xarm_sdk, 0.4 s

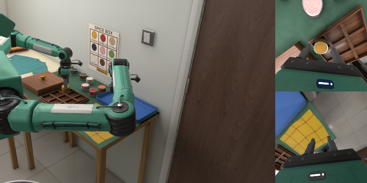R 566 -200 178, 0 0 -100, -27 -96 1, 44. L 510 327 70, 0 0 -100, -49 -87 0, 72. Camera -32 -1078 814, 56 69 -46, 80 -59 10
right.set_servo_cartesian([566.3, -199.7, 178.2, 179.7, 0.2, -15.8])
right.set_gripper_position(337)
left.set_servo_cartesian([510.2, 326.9, 70.5, 179.8, 0.1, -29.1])
left.set_gripper_position(553)

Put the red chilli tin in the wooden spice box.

right.set_servo_cartesian([566.9, -200.0, 177.8, 179.7, 0.2, -15.8])
left.set_servo_cartesian([565.3, 283.7, 85.7, 179.8, 0.1, -29.1])
